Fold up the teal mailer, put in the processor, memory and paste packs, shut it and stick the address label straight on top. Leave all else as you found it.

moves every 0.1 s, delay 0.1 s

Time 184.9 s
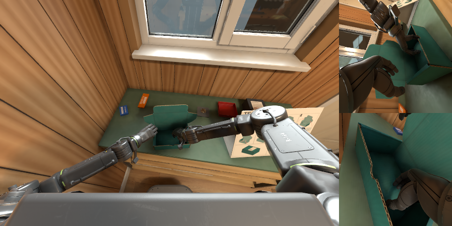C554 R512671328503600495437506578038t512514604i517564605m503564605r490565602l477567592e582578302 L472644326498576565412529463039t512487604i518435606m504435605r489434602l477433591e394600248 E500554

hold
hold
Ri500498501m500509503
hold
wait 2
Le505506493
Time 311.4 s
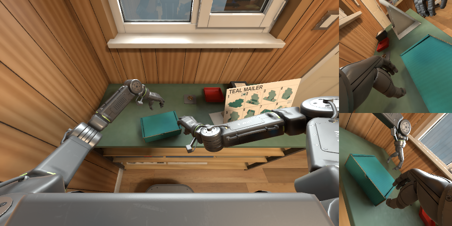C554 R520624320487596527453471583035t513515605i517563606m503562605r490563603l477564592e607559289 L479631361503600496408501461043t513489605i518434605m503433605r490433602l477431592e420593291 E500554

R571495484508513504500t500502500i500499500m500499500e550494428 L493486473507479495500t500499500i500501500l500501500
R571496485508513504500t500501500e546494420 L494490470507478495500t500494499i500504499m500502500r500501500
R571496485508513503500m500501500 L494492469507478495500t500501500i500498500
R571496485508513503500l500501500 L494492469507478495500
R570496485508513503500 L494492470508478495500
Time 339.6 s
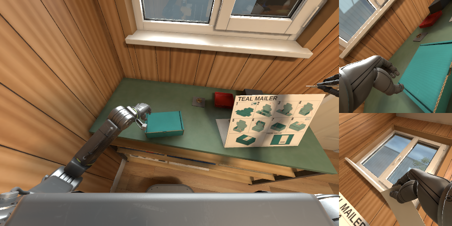C554 R622561329463556574475417551000t513535603i518542606m504541603r492538601l477539592e616585225 L469624343505599516459517410021t513479604i517446605m503444605r490447603l477442592e408607263 E500554

R432500511501482501500e501502512 L495502521493509502500t500496500i500505500m500504500r500506500l500505500
R432500511501481501500e502501515 L497500511t500496500i500506500m500504500r500506500l500505500
R431499511501481501500e503500518 Lt500496500i500506500m500504500r500506500l500506500
R431500510501481501500e503498521 Lt500496500i500506500m500505500r500505499l500506500
R431500511501482501500e504497524 Lt500496500i500505499m500505500l500506500
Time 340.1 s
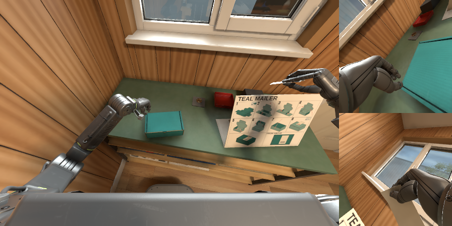C554 R597561333447555564466417543000t513535603i518542606m504541604r491539601l477539592e617586229 L468625348505599509452510413009t513473604i518454606m503450605r490456603l477450592e408604269 E500554

R432500511501482501500e504496528 Lt500496500i500504499m500505500r500501500l500506500
R432500511501482501500e503496532 Lt500496500m500505500
R432500512501482501500e501496536 Lt500495500m500504500
R432501512501482501500e498498540 Lt500495500
R432503512500483501500e494501543 Lt500495500
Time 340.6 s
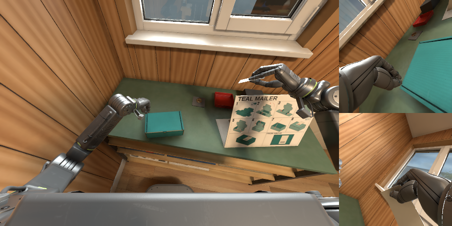C554 R570562338432554550457416533000t513535603i518542606m504541604r491539601l477539592e618585240 L468625348505599509452510413000t513468605i518458605m503457605r490458602l477457592e408604269 E500554

R433507512498486503500e490506543 Lt500495498i500503499m500502499
R434513513494488505500e486510540 Lt501484494i499509497m500504498
R436520514490492508500 Lt501492497i499506498m500502499
R439527514486496509500 Lt501497499i500503499m500501500
R442532514483500511500 Li500503499
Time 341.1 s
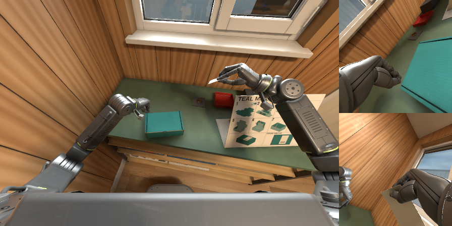C554 R542568343421552532458415533000t513535603i518542606m504542604r491539601l477539592e613588258 L468625348505599509452510413000t512465604i518458605m503459605r490458602l477457592e408604269 E500554

R445536514481502512500 Lt501497499
R447538514480503513500
R447539514479504513500e475518519
R448540514479504512500
R448540514478504512500 Li500501500
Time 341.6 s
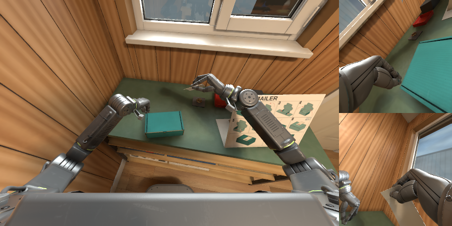C554 R523581348414545522472421554000t513535603i518542606m504542604r491539601l477539592e605595264 L468625348505599509452510413000t512466604i518459605m503460605r490458602l477457592e408604269 E500554

R449541514478504512500
R449540514479504512500
R452541513480504512500
R456540511482504510500
R466540508486503508500
